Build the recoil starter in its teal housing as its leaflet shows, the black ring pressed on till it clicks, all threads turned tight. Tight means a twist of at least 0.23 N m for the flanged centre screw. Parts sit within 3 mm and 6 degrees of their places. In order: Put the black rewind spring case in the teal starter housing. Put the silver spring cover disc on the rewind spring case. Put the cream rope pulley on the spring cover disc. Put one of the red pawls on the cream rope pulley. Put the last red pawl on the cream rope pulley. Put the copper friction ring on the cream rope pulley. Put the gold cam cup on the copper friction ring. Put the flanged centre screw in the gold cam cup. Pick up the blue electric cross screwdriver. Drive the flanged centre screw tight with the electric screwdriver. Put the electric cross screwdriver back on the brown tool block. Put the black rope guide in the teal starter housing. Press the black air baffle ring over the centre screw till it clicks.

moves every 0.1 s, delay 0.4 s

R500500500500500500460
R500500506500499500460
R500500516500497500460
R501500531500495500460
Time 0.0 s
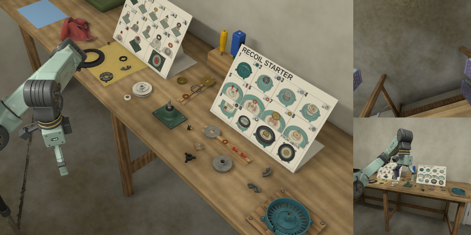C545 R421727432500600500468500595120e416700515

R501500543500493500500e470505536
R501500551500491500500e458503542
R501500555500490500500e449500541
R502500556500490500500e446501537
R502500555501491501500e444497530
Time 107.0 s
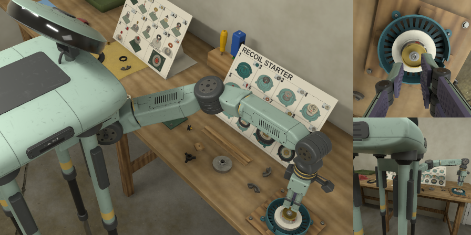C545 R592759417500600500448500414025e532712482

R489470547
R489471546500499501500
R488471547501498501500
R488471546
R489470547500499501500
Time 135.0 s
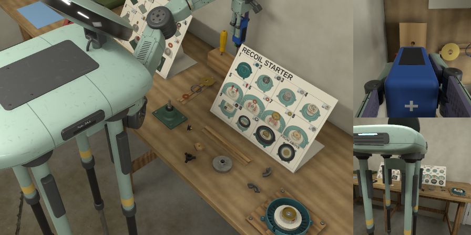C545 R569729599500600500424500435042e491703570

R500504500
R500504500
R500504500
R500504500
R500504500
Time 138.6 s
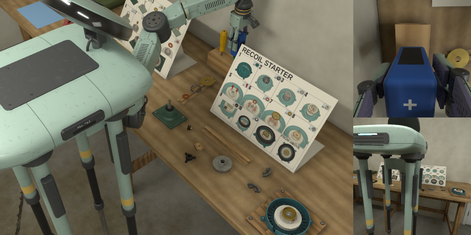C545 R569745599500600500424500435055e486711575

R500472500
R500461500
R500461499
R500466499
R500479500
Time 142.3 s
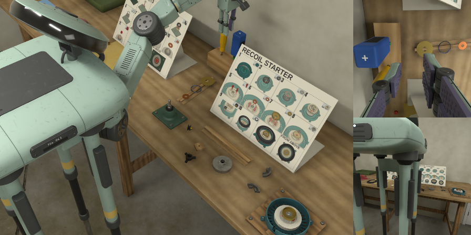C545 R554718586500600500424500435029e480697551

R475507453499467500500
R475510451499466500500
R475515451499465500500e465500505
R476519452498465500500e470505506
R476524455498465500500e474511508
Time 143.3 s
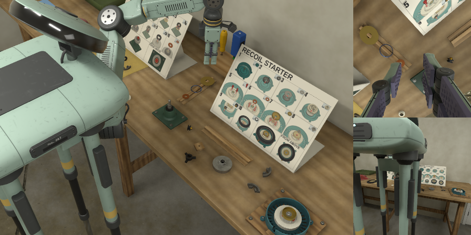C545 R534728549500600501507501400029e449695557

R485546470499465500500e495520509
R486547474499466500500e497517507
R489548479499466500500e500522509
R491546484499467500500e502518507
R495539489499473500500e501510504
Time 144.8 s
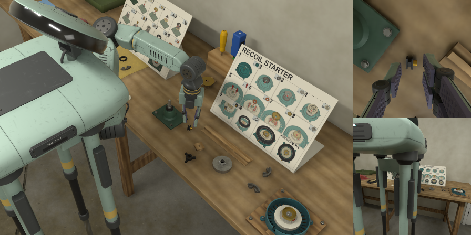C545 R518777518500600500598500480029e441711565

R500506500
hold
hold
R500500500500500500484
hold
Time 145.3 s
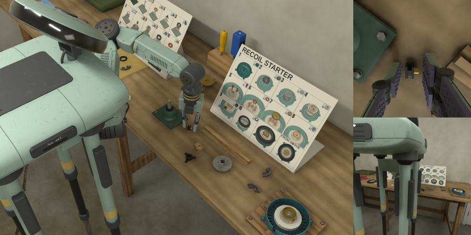C545 R518784518500600500597501477029e441714565

hold
hold
hold
hold
R500500500500500500495
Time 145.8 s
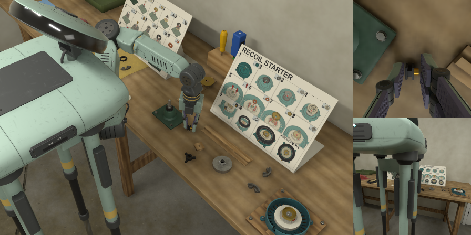C545 R518784518500600500597500477019e442714566

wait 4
R500497500
R500494500
R500490500
R500487500
R501483499500503500500
R502478497500508500500
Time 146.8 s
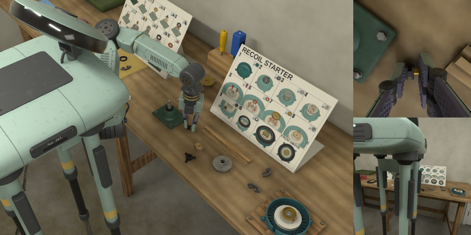C545 R518783518500600500597500477017e441714565

R506469489500515500500
R510464480500521500500
R517467469500523500500e536491497
R521476461500523501500
R525483455500524501500e560502495
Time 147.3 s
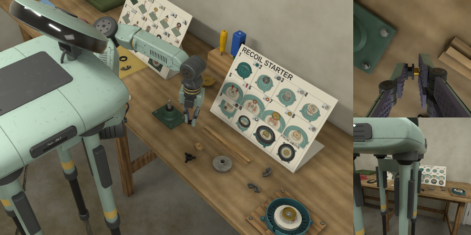C545 R518774517500600500595500469017e441711564

R525490454500523500500e563511493
R526496453499523499500e561509487
R526499453499523500500e556501480
R526500452500524500500e554499476
R526500452500523499500
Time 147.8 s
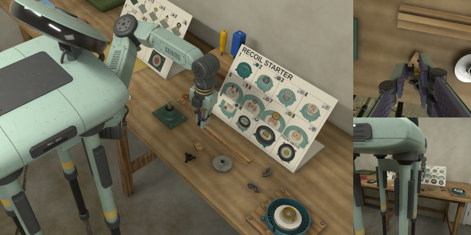C545 R528760498500600501574501433017e462707562

R526500453499523499500
R525500453499523499500
R526501452499524499500
R527501452500523499500
R526500453500523500500
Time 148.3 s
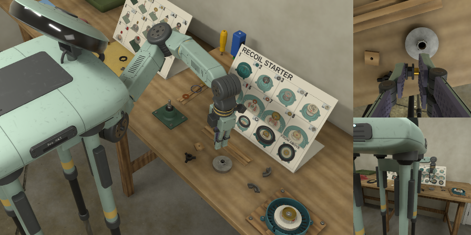C545 R542759473499600501540501408017e492708550

R525500454499523499500e534509459
R526500454499523499500
R526501454499523499500
R526501453499523499500
R526503453499523499500e519501452
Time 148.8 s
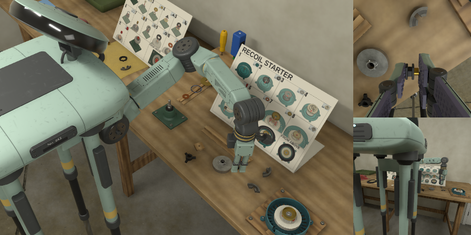C545 R556759448499600501497501400017e515709530

R526505454500523499500
R527507453500523499500
R525514458499523499500
R522520463499522499500
R515522475499517499500
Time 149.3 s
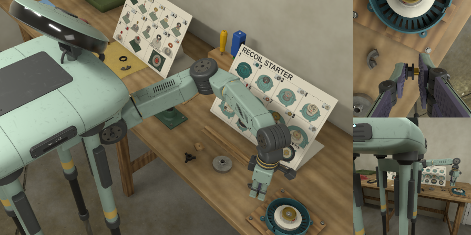C545 R569760422499600501455500411017e529712505

R509521488499512498500
R504516497499506499500
R502510501
R501505501
R500503500
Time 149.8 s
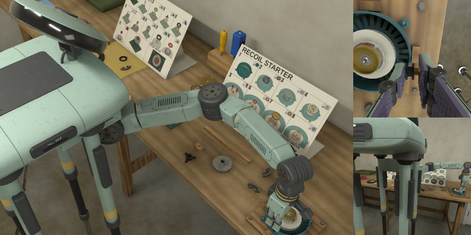C545 R579768403499600501426500433017e535718481

R500502500
hold
hold
hold
R500501501
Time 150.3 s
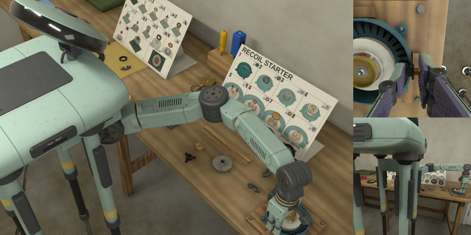C545 R580773403500600500424500435017e535721481

R499502501
hold
R499502500
hold
R500501500
R500501500
R500502500
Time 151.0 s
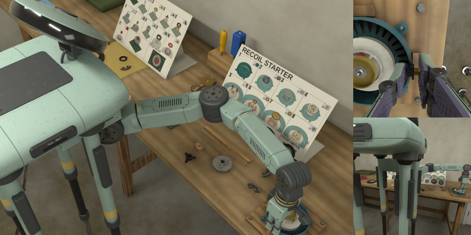C545 R580773403500600500424500435017e535721481

R500503500
R500504500
R500505500
R500505500
R500505500
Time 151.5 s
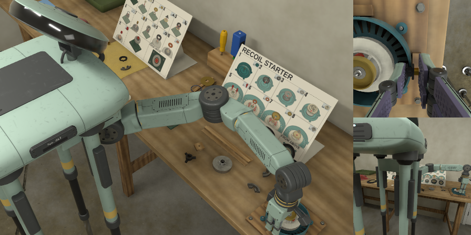C545 R579774403500600500424500435017e535722481

R500506500
R501506500
R501505500
R500504500
hold
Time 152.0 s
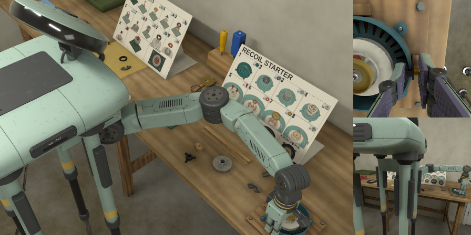C545 R579777403500600500424500435017e536723482

hold
hold
hold
R500501500500500500510
R500501500500500500506
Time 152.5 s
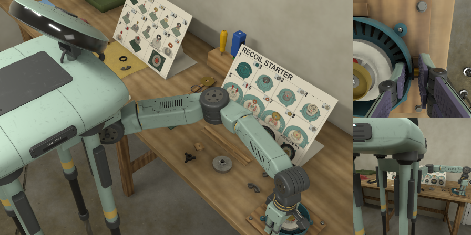C545 R579779403500600500424500435017e536724482

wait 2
R500496500
R500490500
R500482499
R500476499
R500475500
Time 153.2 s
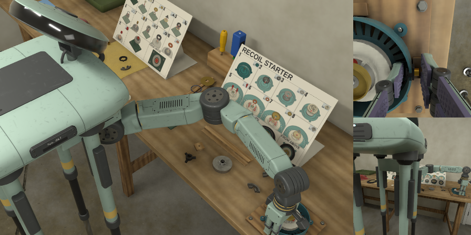C545 R579779403500600500424500435023e536724482

R499480500
R500487500
hold
hold
hold
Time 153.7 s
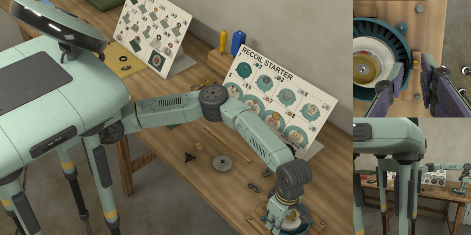C545 R579770403500600500424500435023e535720481

R500500500
R499499501500500500540
R495493508500500500540
R490488517500500500540
R482487531500500500540
R474490544500500500540
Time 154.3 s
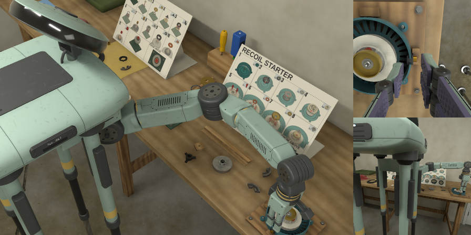C545 R579766403500600500424500435023e534718480

R470494550500500500540
R469496552500500501540
R468498553500500501540
R468499552501500501540e477504553
R468500553501500501500e473505552
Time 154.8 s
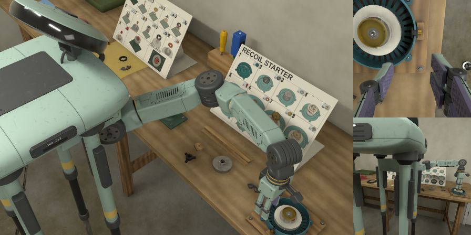C545 R570761418501600500424500435058e530714502

R469500553
R468500554
R468500553
R469500552
R468500553e450502541
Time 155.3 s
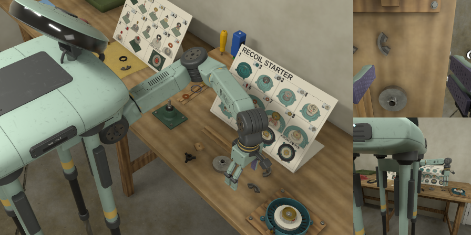C545 R555760443501600500424501435098e520714525

R468500554e442496538
R468500553
R469500552e436498528
R468500553e431499524
R468499552e430501518
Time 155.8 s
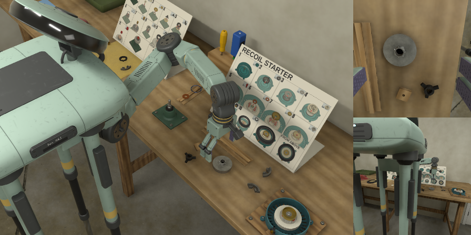C545 R539760471501600500424501435112e497716550

R467500551e428501511
R467500551e428500504
R465500551e425500498
R464500550e425496490
R463500550e429496483
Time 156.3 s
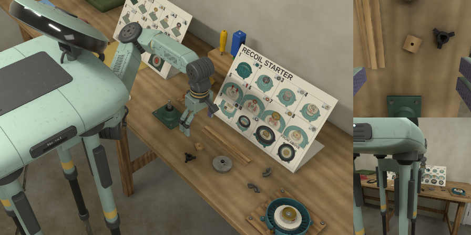C545 R522760499501600500424501435112e462717565

R462500549e431495477
R461500549e438501475
R460499547e444498471
R459500546e451500470
R458500546e455496467
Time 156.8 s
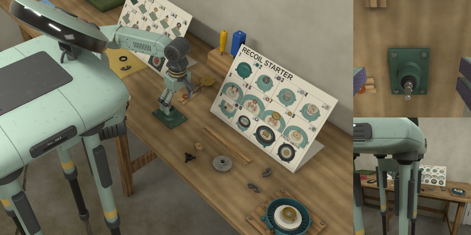C545 R503760526501600500424500435112e423717563

R458500544e464501471
R457499544e467496469
R457500543e474496472
R456500545e479502478
R457500544e484500481
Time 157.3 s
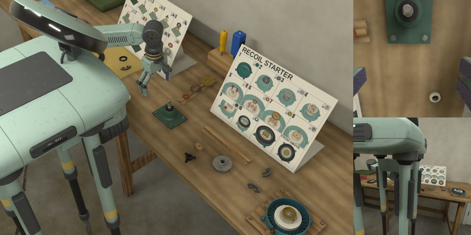C545 R482760550501600500424500435112e393717548

R458500543e488493482
R457499543e492497488
R458500543e495503495
R458501544
R458500544
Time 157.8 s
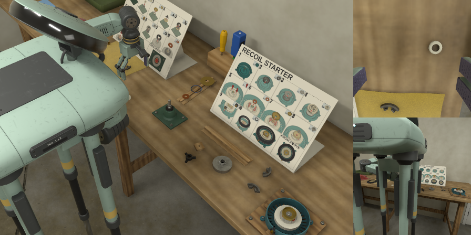C545 R459760574501600500424500435112e379717535

R458500543
R458502543
R458504544
R458507544
R460512543
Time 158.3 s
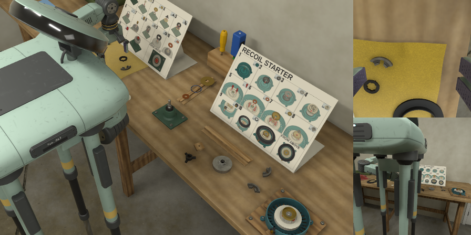C545 R436760597501600500424500435112e377718532

R463522540
R468531534
R480532523
R492528512
R499517505
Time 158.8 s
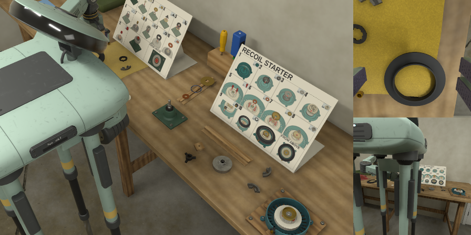C545 R413763620501600499424500435112e381721538

hold
hold
hold
R501501500
hold
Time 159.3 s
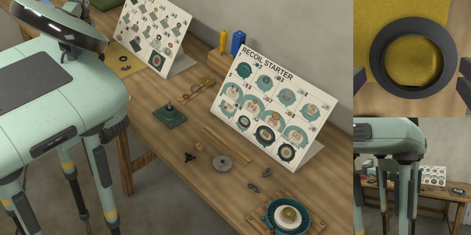C545 R403776630500600500424500435112e384728543

R500502500
R498506500
R497509500
R497510501
R498511501
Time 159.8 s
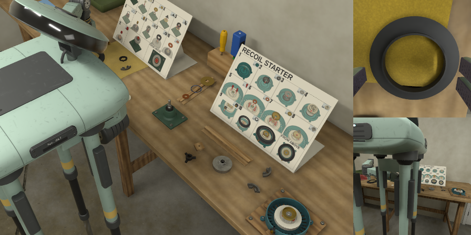C545 R403777630500600500424500435112e383728543

R499512500
R500512500
R500508500
R500504500
hold
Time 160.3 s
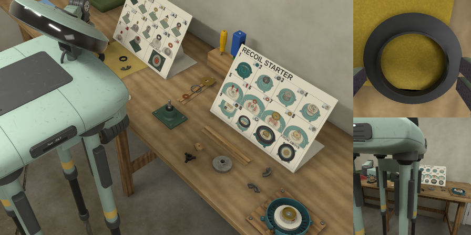C545 R402782630500600500424500435112e383731542

hold
R499500500500500500476
hold
hold
hold
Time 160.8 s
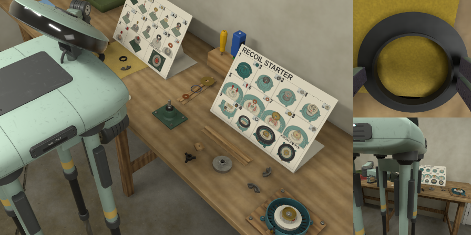C545 R402785630500600500424500435112e383732542

hold
hold
hold
hold
hold
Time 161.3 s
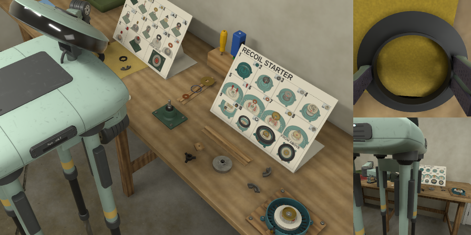C545 R402785630500600500424500435098e382732542

hold
R500498500
R500495500
R500490500
R501484500
R502471499
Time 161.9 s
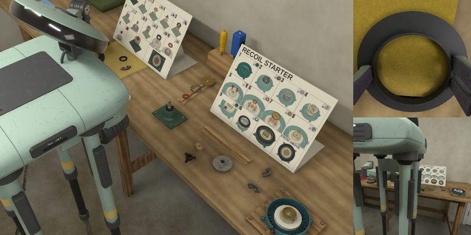C545 R402785630500600500424500435098e382732542

R504456496
R512441486
R521434476
R533442462
R544456450
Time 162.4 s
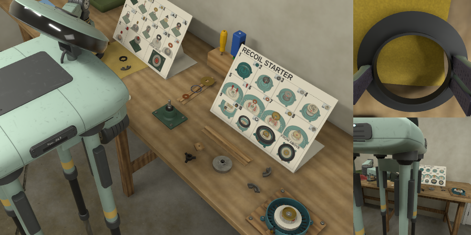C545 R403775630500600500424500435098e383729542

R550476443
R553488440
R556496437
R557499436
R555501438
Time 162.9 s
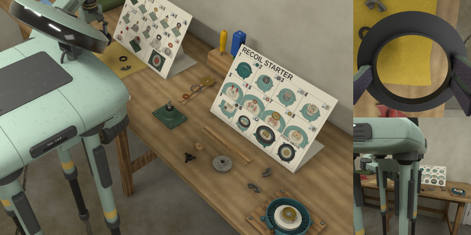C545 R419747611499600502424501435098e381713535

R556501437e504487497
R556501437e510489506
R557501436e515495517
R557501436e523499528
R557501437e532498535
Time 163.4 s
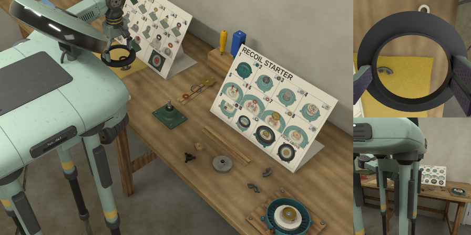C545 R448745579499600502424500435098e377708527

R556500437e543496540
R556500437e555496544
R556501437e568496545
R556501438e574484532
R557500436e577467513
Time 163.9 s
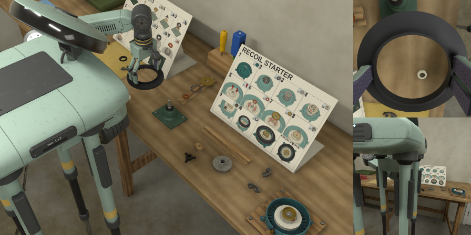C545 R477745545499600502424500435098e388704537

R556500437
R555500437e583473497
R552500442e587493501
R554500440e594503496
R556500438e594506485
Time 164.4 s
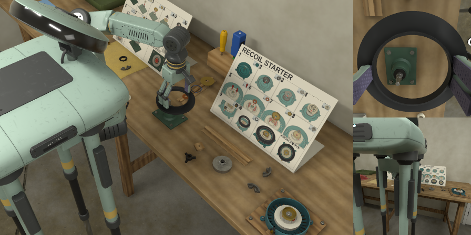C545 R510745508499600501424500435098e432689552

R554500438e588509475
R554500439e589523471
R554501440e590540467
R556501438e586544456
R557502435e570527441
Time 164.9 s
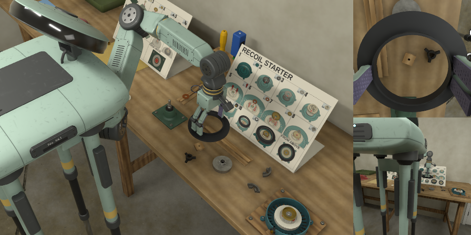C545 R538745477499600501424500435098e480688545

R556503435
R555506437
R556512437
R552527443
R546544449
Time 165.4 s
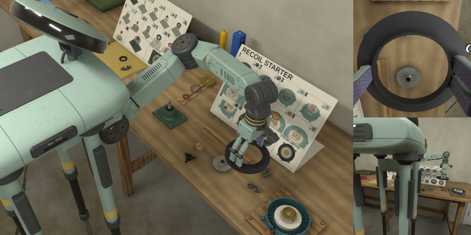C545 R563745448498600501424499435098e514702526

R532553464
R519553479
R508539493
R502523498
R501510500
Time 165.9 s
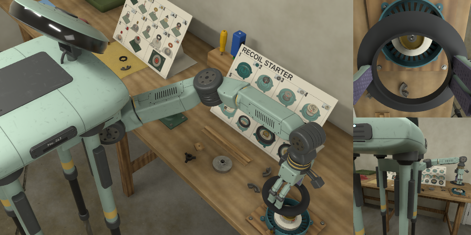C545 R589758419498600501424499435098e531710489

R501505500
R500503500
hold
R500501500
hold
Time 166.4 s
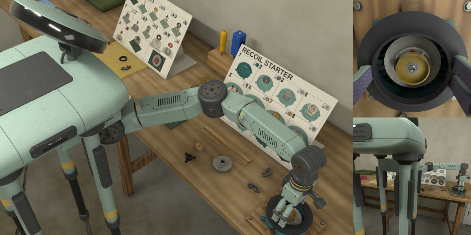C545 R592772415500600500424500435098e535719484

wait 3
R500502500
R500504500
R499504500
R499503500
R500503500
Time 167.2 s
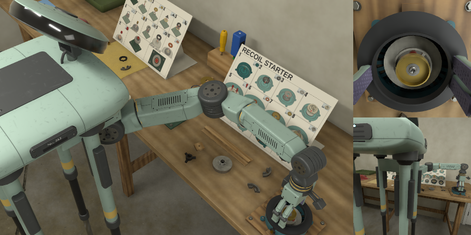C545 R592773415500600500424500435098e535719484

R500504500
hold
hold
hold
R500502500
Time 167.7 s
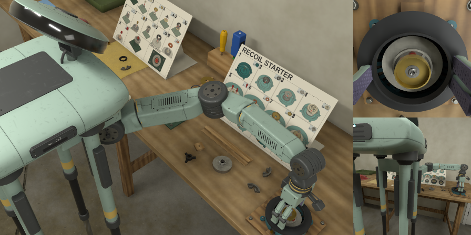C545 R592775415500600500424500435098e535720485

R500505500
R500508500
R500510500
R500513500
R500514500
R500514500
R500514500
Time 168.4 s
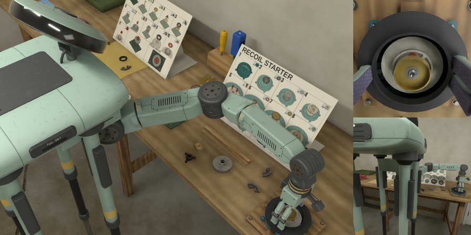C545 R592776415501600500424500435098e535720485

R500514500
R500514500
R500515500
hold
hold
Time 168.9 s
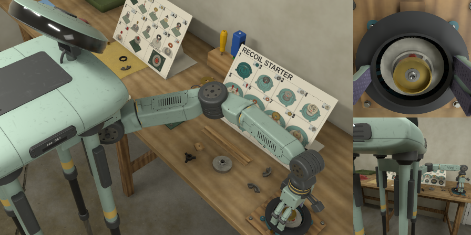C545 R592777415500600500424500435098e535721485

hold
R501504500
R501507500501500500512
hold
R500506500500500500500
hold
R499501500
R499494500
R500484500
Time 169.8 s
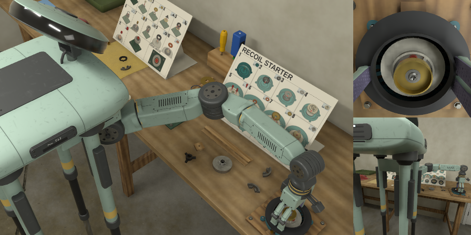C545 R592777415500600500424500435106e535722485

R500472500
R500463500
R500461500
R500459500
R500460500
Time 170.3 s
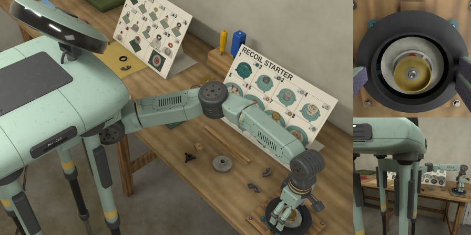C545 R592775415500600500424500435110e535720485

R500461499
R500469499
R500477500
R500488500
hold
